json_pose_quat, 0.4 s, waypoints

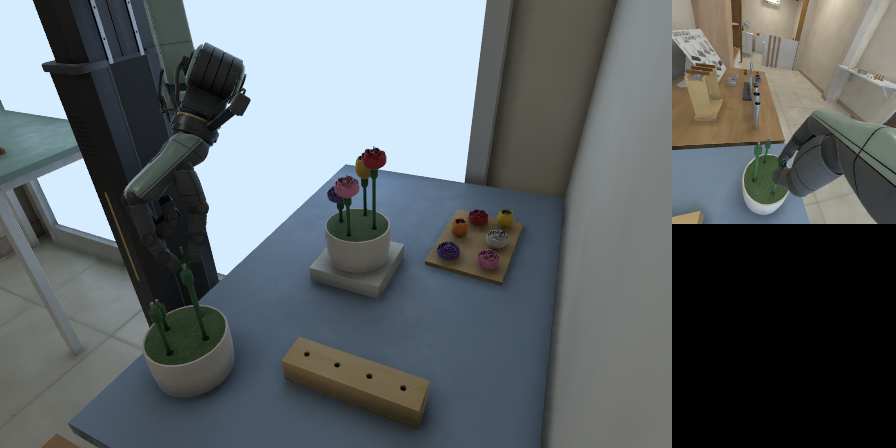R 396 -393 183, 32 -22 -92, -53 -85 2, 0, tips 20 44 148, 22 71 150, 8 55 76, -13 52 67. Camera 802 -736 525, -37 76 -53, 91 41 -5
{"arm": {"position": [0.396, -0.393, 0.183], "rotation": [0.065, 0.943, -0.268, 0.186], "gripper": 0.000, "thumb": [0.020, 0.044, 0.148], "index": [0.022, 0.071, 0.150], "middle": [0.008, 0.055, 0.076], "ring": [-0.013, 0.052, 0.067]}}

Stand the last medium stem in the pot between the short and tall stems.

{"arm": {"position": [0.395, -0.393, 0.153], "rotation": [0.065, 0.943, -0.268, 0.188], "thumb": [0.021, 0.055, 0.145], "index": [0.023, 0.060, 0.146], "middle": [0.008, 0.054, 0.077]}}
